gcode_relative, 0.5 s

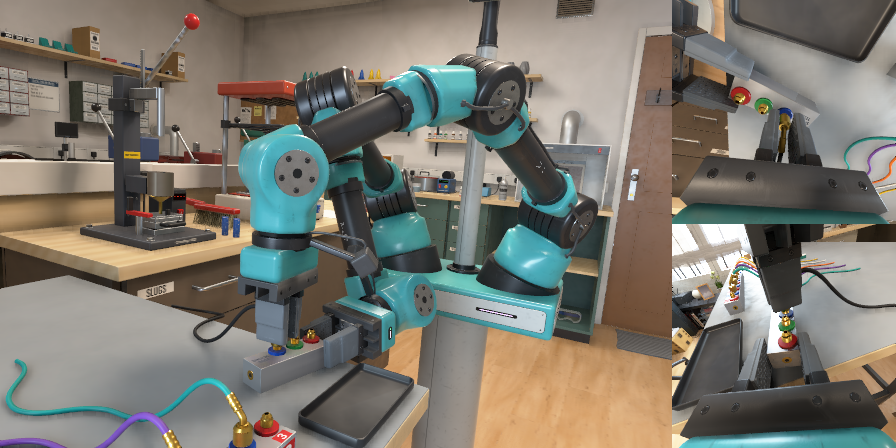R 694 -9 23, 96 -24 -12, -25 -97 0, 35. L 758 -32 60, 0 0 -100, 100 8 0, 15. Camera 1176 273 268, -86 -48 -15, -50 87 6

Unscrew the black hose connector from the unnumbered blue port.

T1 G91 G1 X0.0 Y0.0 Z0.0 A0.0 B0.0 C0.0 S0.4
T2 G91 G1 X0.0 Y-0.1 Z0.0 A0.0 B-0.1 C-5.4 S30.4
